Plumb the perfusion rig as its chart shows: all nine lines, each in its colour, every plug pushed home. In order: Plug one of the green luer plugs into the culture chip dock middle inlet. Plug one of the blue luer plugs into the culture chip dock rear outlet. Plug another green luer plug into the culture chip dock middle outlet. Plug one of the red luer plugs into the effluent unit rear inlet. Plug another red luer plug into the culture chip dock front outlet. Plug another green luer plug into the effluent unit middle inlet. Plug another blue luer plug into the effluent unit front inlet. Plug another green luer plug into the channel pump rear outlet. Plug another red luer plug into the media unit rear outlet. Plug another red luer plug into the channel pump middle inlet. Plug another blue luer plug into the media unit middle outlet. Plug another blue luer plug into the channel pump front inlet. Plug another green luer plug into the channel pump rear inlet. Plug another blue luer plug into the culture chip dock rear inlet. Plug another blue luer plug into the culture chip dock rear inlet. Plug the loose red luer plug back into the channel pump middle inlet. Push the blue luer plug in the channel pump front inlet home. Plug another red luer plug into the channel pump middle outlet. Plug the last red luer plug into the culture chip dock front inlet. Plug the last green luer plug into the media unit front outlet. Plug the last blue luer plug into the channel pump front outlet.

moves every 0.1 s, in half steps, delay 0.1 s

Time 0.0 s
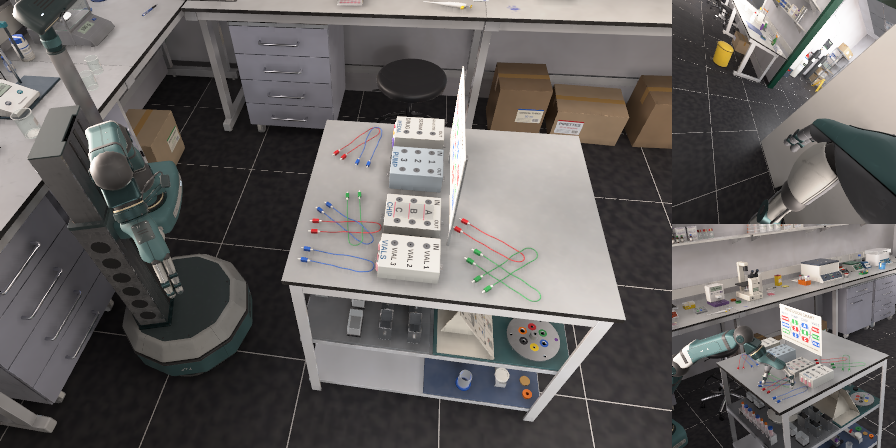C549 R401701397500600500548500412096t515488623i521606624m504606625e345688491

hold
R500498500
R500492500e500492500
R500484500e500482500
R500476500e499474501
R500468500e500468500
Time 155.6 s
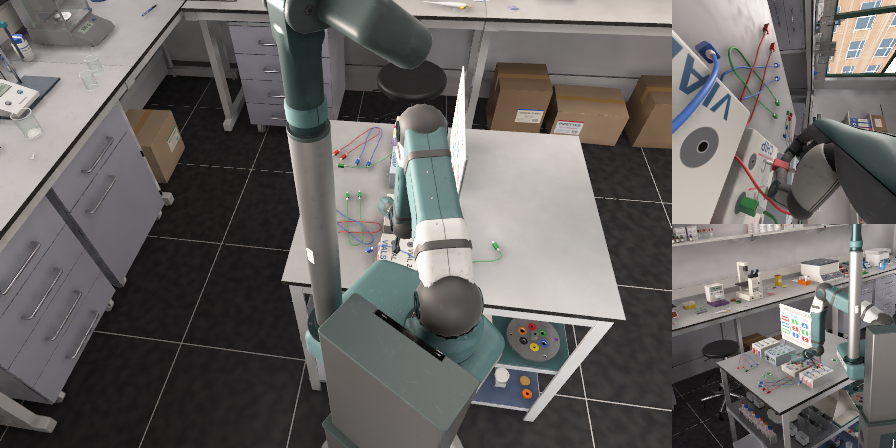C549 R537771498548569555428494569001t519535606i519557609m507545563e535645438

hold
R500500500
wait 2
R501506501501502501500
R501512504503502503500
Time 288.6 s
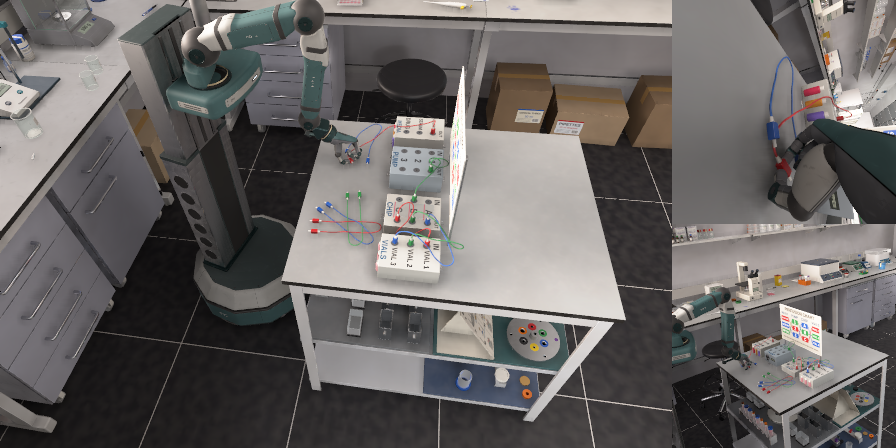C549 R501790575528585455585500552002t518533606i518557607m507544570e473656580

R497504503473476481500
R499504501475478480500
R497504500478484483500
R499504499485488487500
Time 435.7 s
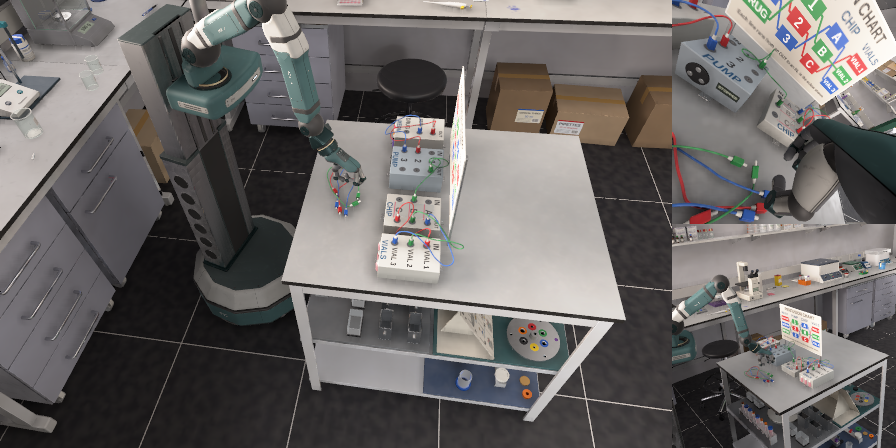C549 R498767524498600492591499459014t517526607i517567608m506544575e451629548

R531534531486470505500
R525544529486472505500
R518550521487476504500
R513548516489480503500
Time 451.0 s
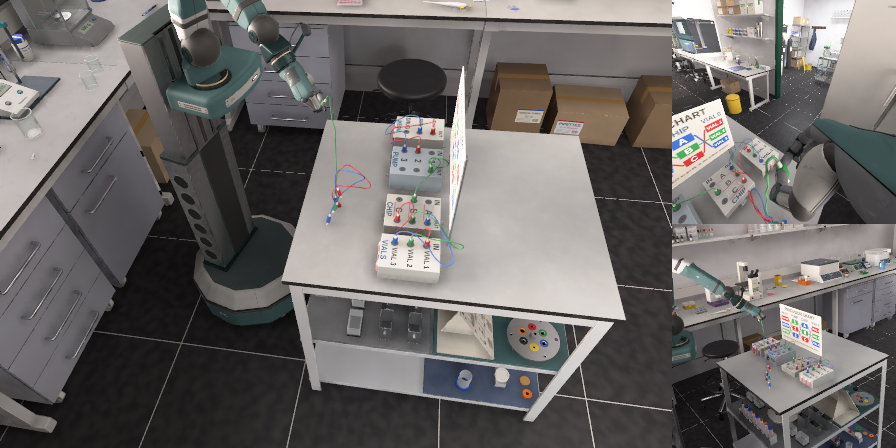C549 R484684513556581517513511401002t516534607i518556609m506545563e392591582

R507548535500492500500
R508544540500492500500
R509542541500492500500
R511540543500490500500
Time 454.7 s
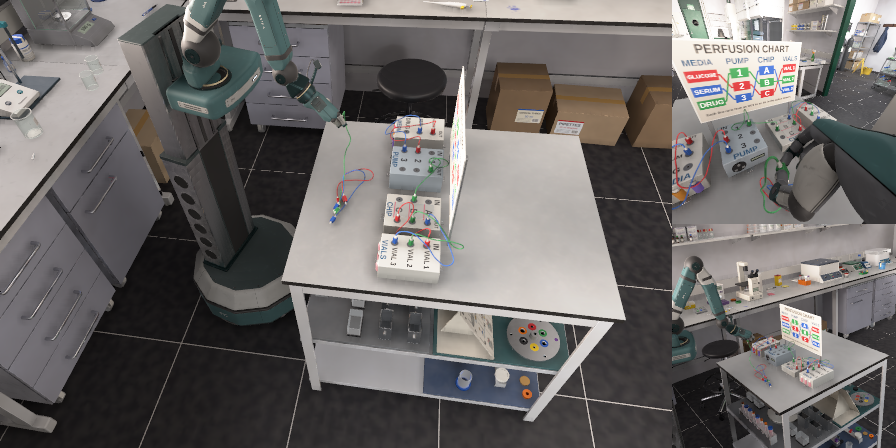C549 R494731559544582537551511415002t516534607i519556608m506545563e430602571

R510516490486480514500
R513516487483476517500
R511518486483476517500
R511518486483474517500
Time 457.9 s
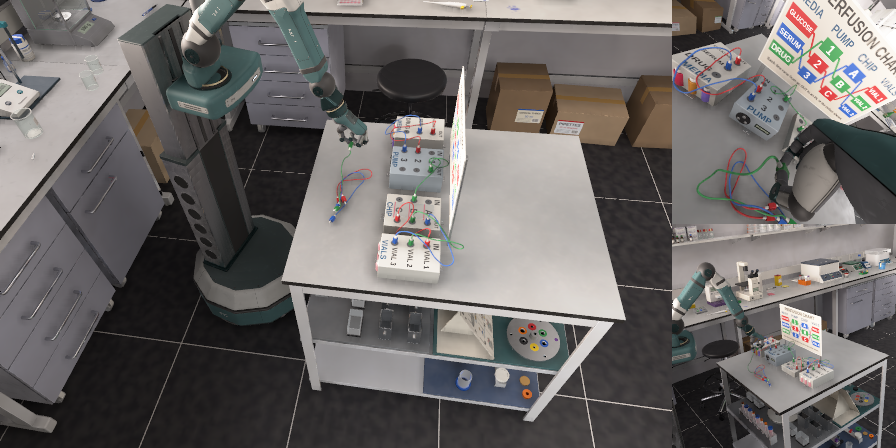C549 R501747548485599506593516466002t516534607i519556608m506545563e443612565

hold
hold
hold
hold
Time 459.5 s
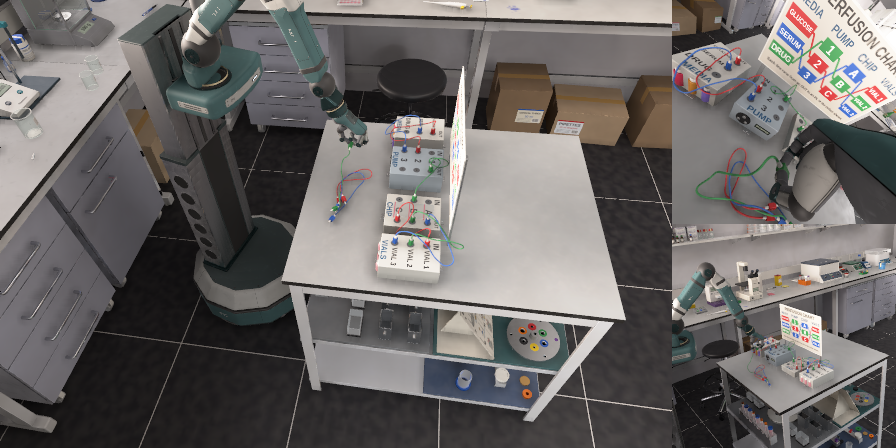C549 R501747548485599506593516466002t516534607i519556608m506545563e443612565

hold
hold
hold
hold
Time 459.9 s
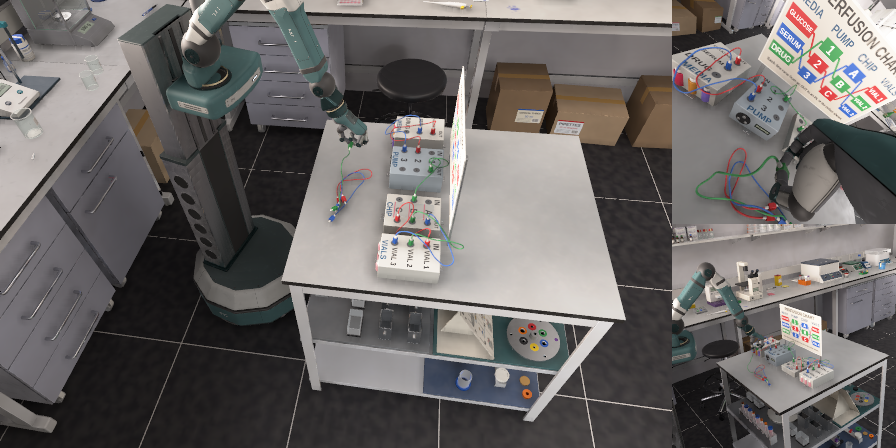C549 R501747548485599506593516466002t516534607i519556608m506545563e443612565

hold
hold
hold
hold
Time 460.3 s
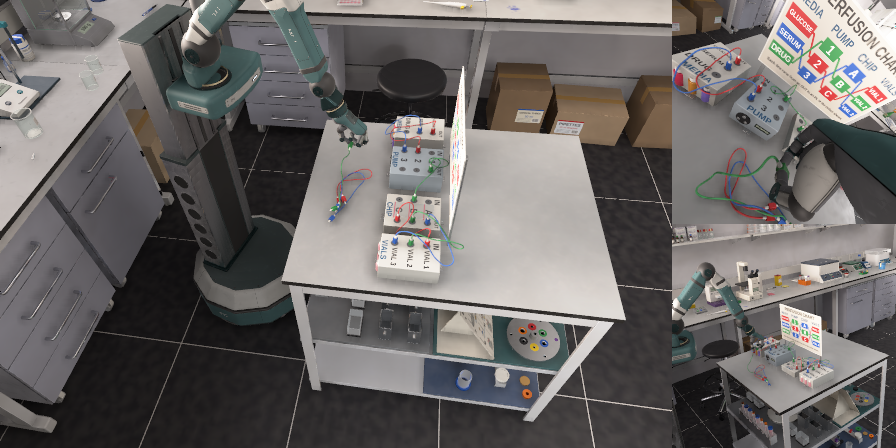C549 R501747548485599506593516466002t516534607i519556608m506545563e443612565

hold
hold
hold
hold
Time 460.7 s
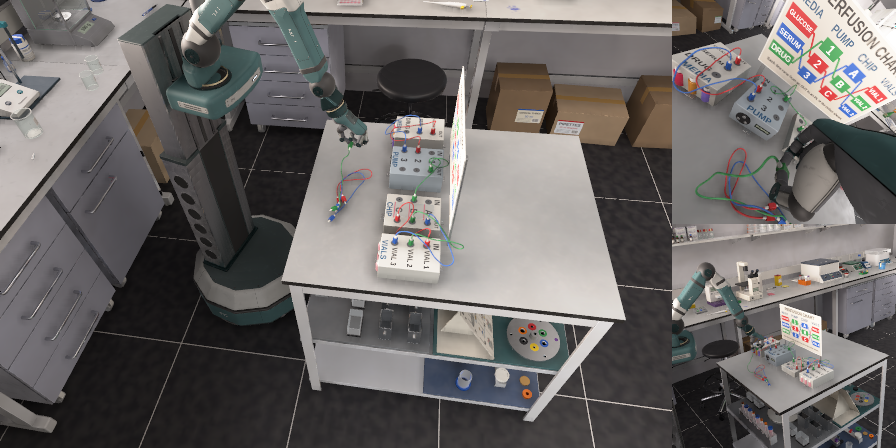C549 R501747548485599506593516466002t516534607i519556608m506545563e443612565

hold
hold
hold
hold
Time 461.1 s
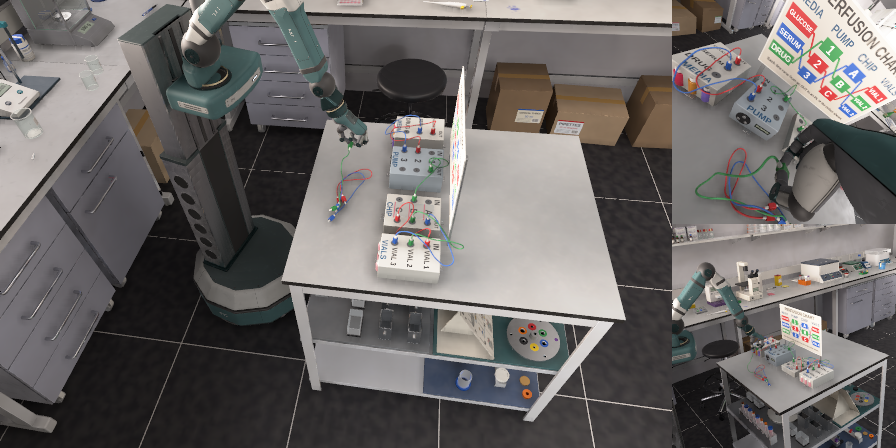C549 R501747548485599506593516466002t516534607i519556608m506545563e443612565

hold
hold
hold
hold
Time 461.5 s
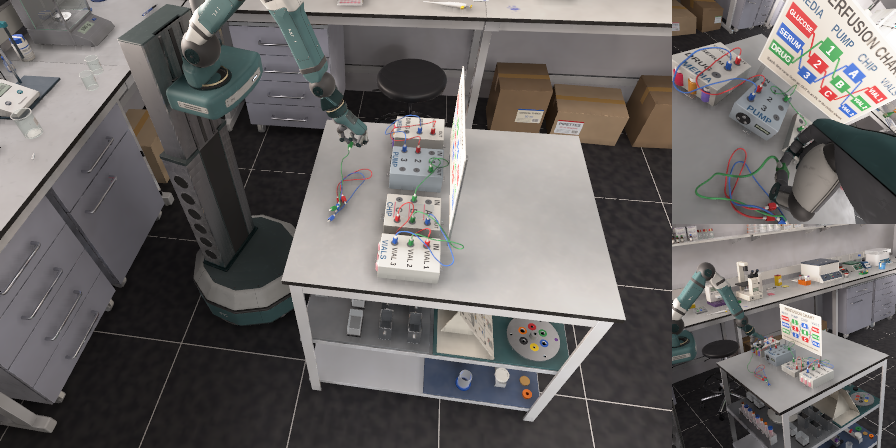C549 R501747548485599506593516466002t516534607i519556608m506545563e443612565

hold
hold
hold
hold
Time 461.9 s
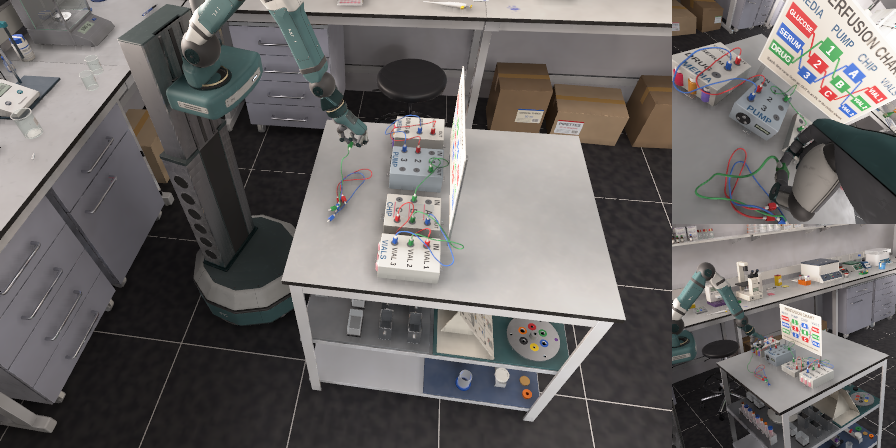C549 R501747548485599506593516466002t516534607i519556608m506545563e443612565

hold
hold
hold
hold
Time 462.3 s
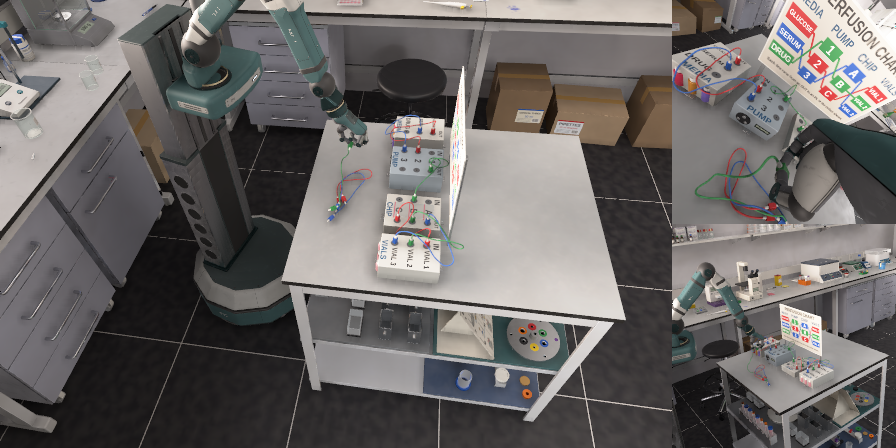C549 R501747548485599506593516466002t516534607i519556608m506545563e443612565

hold
hold
hold
hold
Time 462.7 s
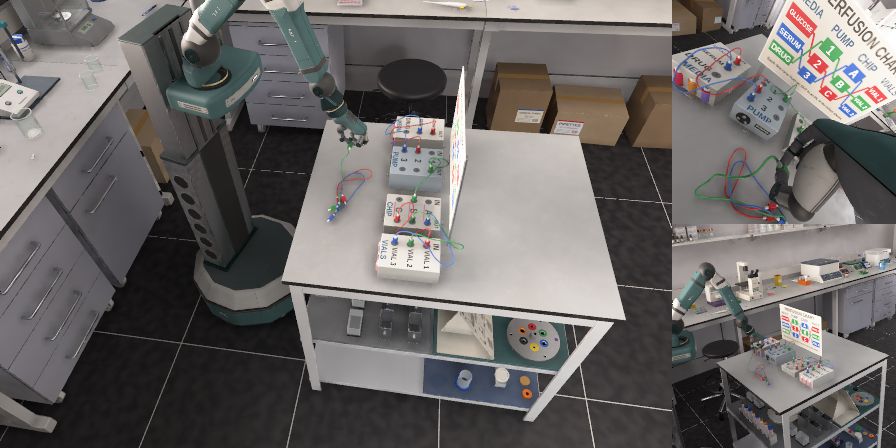C549 R501747548485599506593516466002t516534607i519556608m506545563e443612565

hold
hold
hold
hold
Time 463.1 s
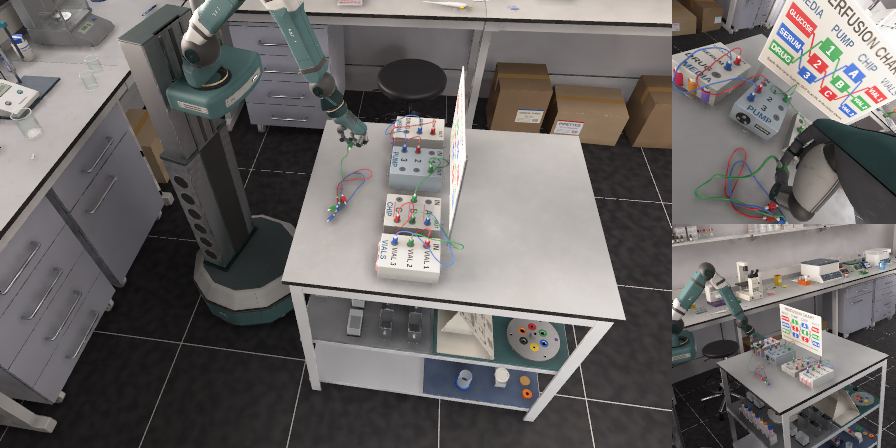C549 R501747548485599506593516466002t516534607i519556608m506545563e443612565

hold
hold
hold
hold
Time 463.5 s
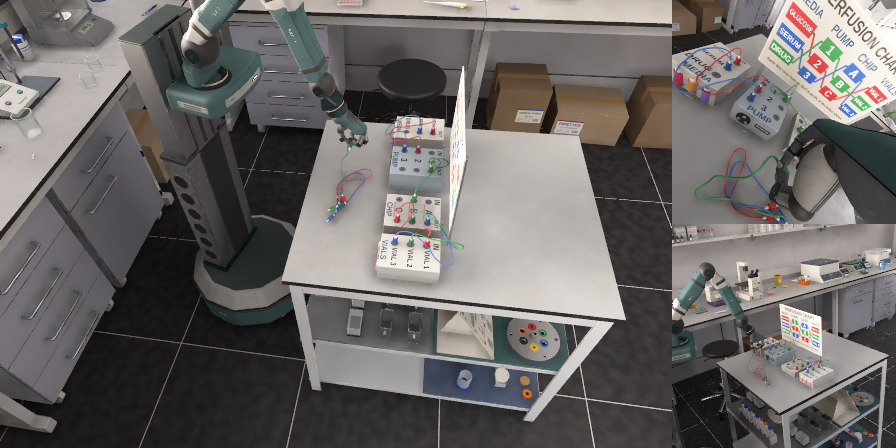C549 R501747548485599506593516466002t516534607i519556608m506545563e443612565

hold
hold
hold
hold
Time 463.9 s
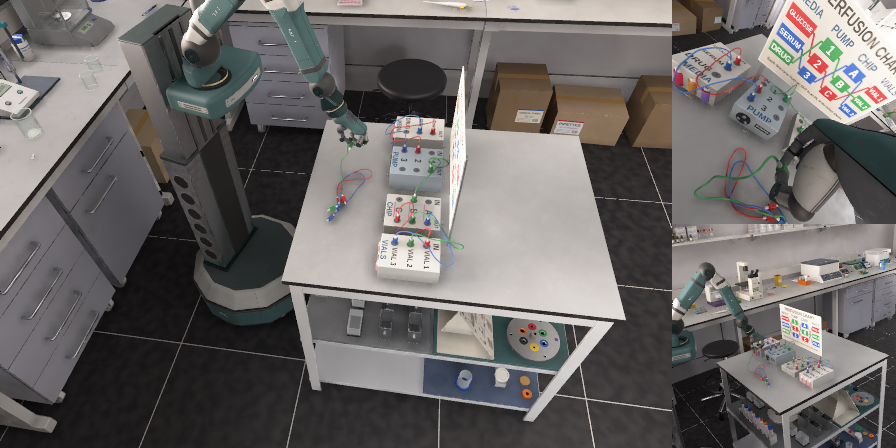C549 R501747548485599506593516466002t516534607i519556608m506545563e443612565

hold
hold
hold
hold
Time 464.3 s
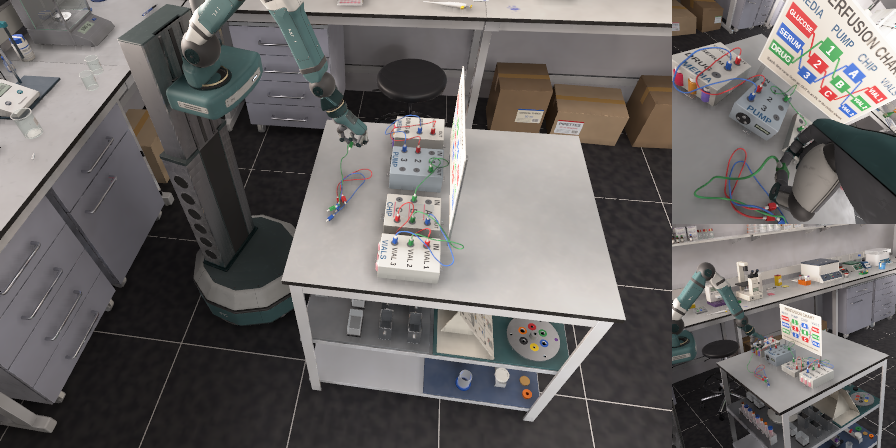C549 R501747548485599506593516466002t516534607i519556608m506545563e443612565

hold
hold
hold
hold
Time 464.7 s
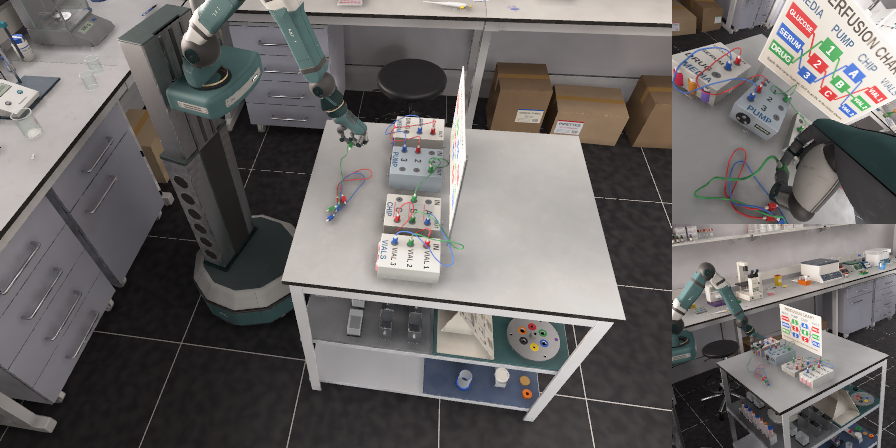C549 R501747548485599506593516466002t516534607i519556608m506545563e443612565

hold
hold
hold
hold
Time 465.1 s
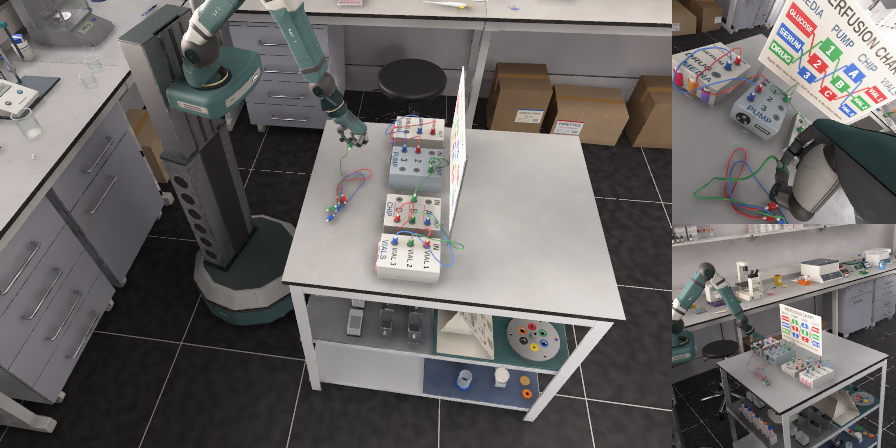C549 R501747548485599506593516466002t516534607i519556608m506545563e443612565

hold
hold
hold
hold
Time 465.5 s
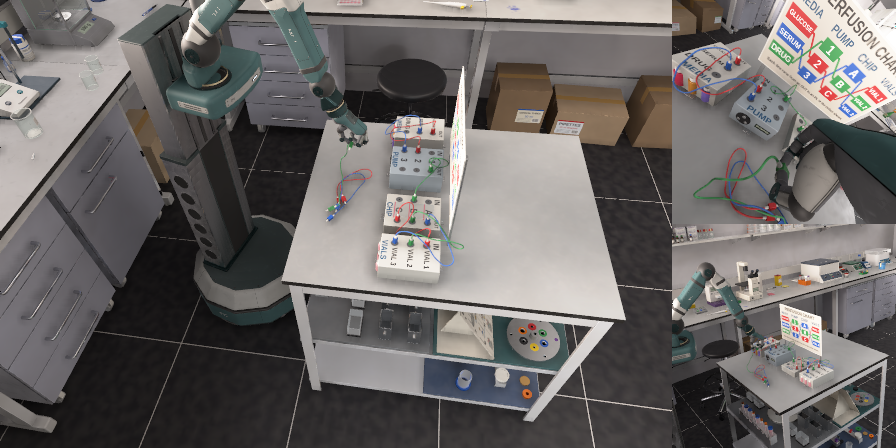C549 R501747548485599506593516466002t516534607i519556608m506545563e443612565

hold
hold
hold
hold
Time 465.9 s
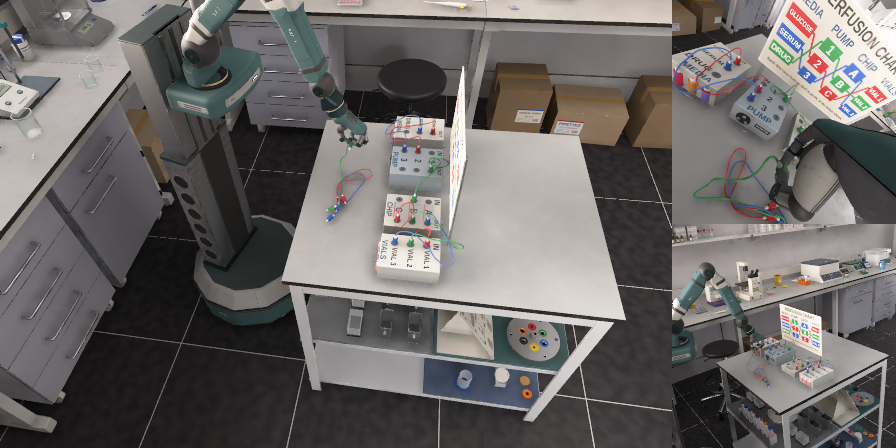C549 R501747548485599506593516466002t516534607i519556608m506545563e443612565

hold
hold
hold
hold
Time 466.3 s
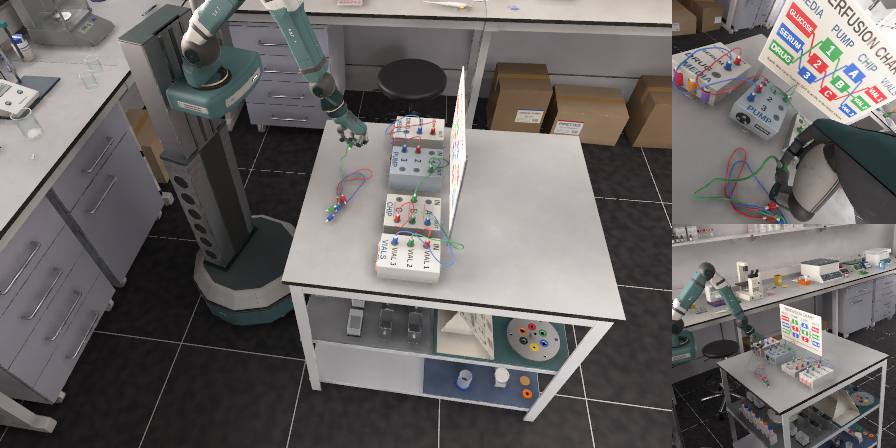C549 R501747548485599506593516466002t516534607i519556608m506545563e443612565

hold
R507500496
R517500489
R530500476499502499500
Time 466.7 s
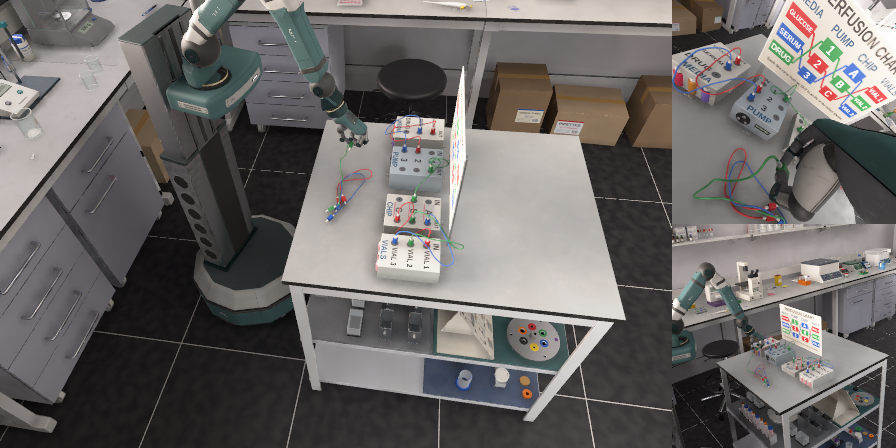C549 R502747548485599506593516466002t516534607i519556608m506545563e443613565

R540500467499504499500
R549500461500504497500
R553500460499504496500
R553500460
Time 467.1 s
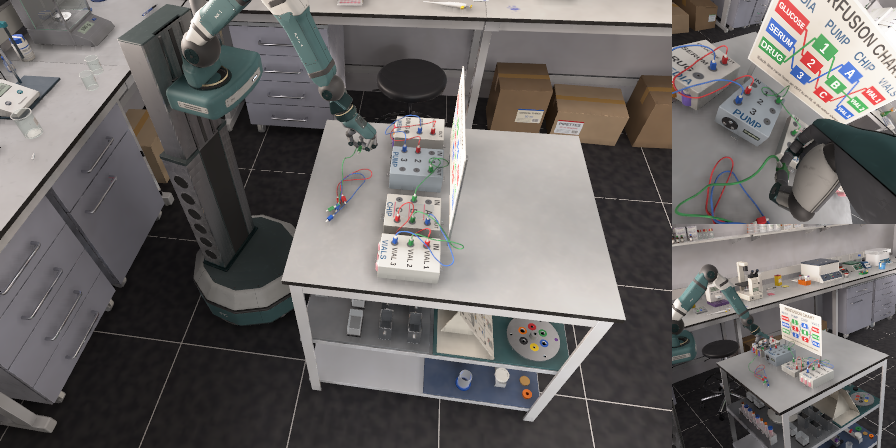C549 R509747542486599506592515464002t516534607i519556608m506545563e446616562

R551500458499502499500
R550498460499504499500
R547496462499504496500
R543494467
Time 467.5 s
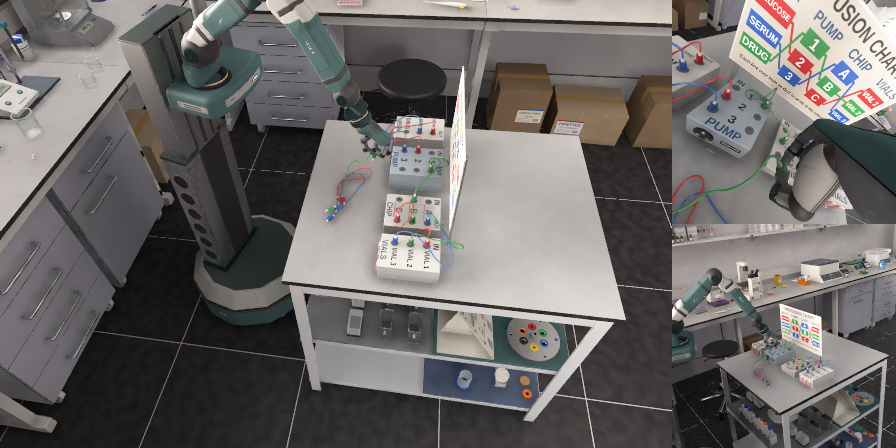C549 R520747534488599505591513462002t516534607i519556608m506545563e450621559

R541492471
R540492472497502497500
R537492472499502496500
R537492472
